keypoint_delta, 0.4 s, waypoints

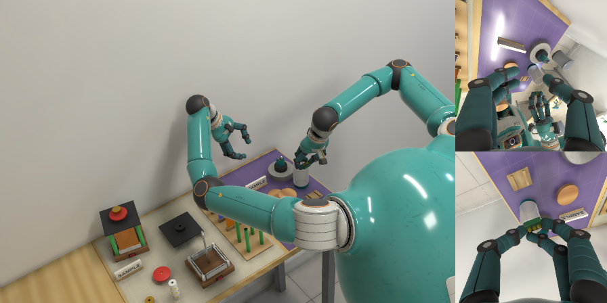R 142 1032 1206, -19 93 32, -95 -10 -30, 8, tips 0 -15 144, 12 23 147, -12 -2 143. L -59 983 1249, 52 85 13, 47 -41 78, 38, tips 0 28 146, 12 -27 146, -12 -27 147. Base. Camera 1161, -7 62 78, 99 11 0

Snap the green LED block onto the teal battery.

R446498572491500498507502503t500512495i500482494m500502501 L500501500t500500500i500500500m500500500 B500500500
